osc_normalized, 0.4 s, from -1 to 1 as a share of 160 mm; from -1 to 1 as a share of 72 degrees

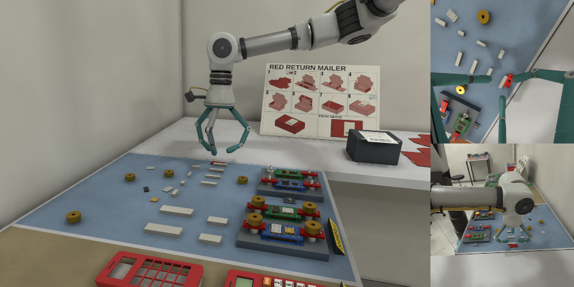R 464 -406 19, 0 11 -99, -6 -99 -11, 48, tips 0 -31 168, 26 15 168, -26 15 168. Base. Camera 308 315 298, 21 -93 -30, -97 -22 2

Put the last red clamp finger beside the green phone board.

[0.010, -0.010, -0.048, -0.003, -0.002, 0.012, 0.45, 0.000, 0.000, 0.000, 0.000, 0.000, 0.000, 0.000, 0.000, 0.000, 0.000, 0.000, 0.000]
